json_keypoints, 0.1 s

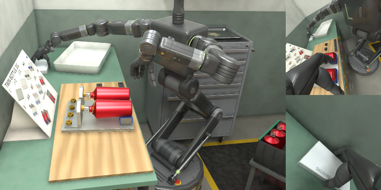R 514 -739 20, -5 -17 -98, 88 -47 4, 84, tips 16 -2 124, 24 97 125, 6 97 125, -10 43 56, -22 42 51. L 395 202 248, -16 11 -98, 17 98 8, 96, tips 15 12 123, 21 -106 124, 4 -106 125, -13 -107 122, -28 -104 102. Base. Camera 1142 1056 762, -58 -67 -46, -78 63 5
{"right": {"points": [519.9, -719.1, 138.3, 468.5, -714.6, 18.1, 560.4, -763.8, 22.2], "thumb": [15.6, -2.1, 124.4], "index": [24.4, 97.2, 125.4], "middle": [6.3, 97.2, 125.2], "ring": [-10.4, 43.2, 56.0], "little": [-22.0, 41.5, 50.9]}, "left": {"points": [413.8, 189.0, 365.9, 404.2, 259.0, 252.9, 385.0, 145.0, 243.4], "thumb": [14.7, 12.4, 122.9], "index": [21.0, -105.9, 124.1], "middle": [3.9, -106.3, 125.4], "ring": [-12.6, -106.5, 121.8], "little": [-28.1, -104.3, 102.2]}, "base": [0.0, 0.0, 0.000]}

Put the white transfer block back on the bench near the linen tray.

{"right": {"points": [520.1, -718.8, 138.5, 474.9, -717.7, 18.6, 554.2, -760.1, 22.0], "thumb": [15.6, 13.9, 125.4], "index": [23.9, 88.7, 126.9], "middle": [5.8, 89.2, 125.2], "ring": [-10.8, 42.8, 55.5], "little": [-21.5, 41.5, 50.8]}, "left": {"points": [413.6, 189.2, 366.0, 404.0, 259.1, 252.9, 384.8, 145.1, 243.5], "thumb": [14.8, 12.5, 123.4], "index": [21.0, -105.9, 124.2], "middle": [4.0, -106.8, 125.1], "ring": [-12.5, -106.0, 121.9], "little": [-28.3, -104.2, 102.4]}, "base": [0.1, 0.2, 0.000]}
